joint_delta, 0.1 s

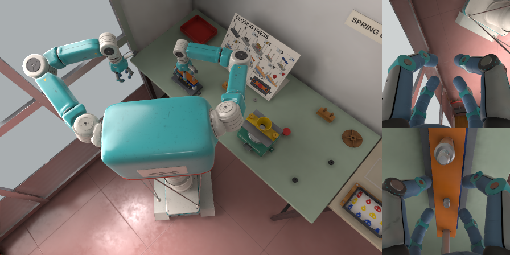R joints 73 36 -69 93 76 -90 -15, 472 -114 99, 3 -2 -100, 8 100 -2, 55, tips 0 -34 123, 35 0 123, 0 34 123, -34 0 123. L joints 95 61 -67 122 -72 93 -28, 361 174 284, 0 0 -100, -34 -94 0, 32, tips 0 23 123, 23 0 123, 0 -22 123, -23 0 123. Torso joints 415. Base. Camera -363 -153 1258, 40 3 -92, -7 -100 -6

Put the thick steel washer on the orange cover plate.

R519507515510520479505501t500500500i499500501m500500500r499500500 L500500500500500500500499t500500501i500500500m500500500r500500500 B500500500
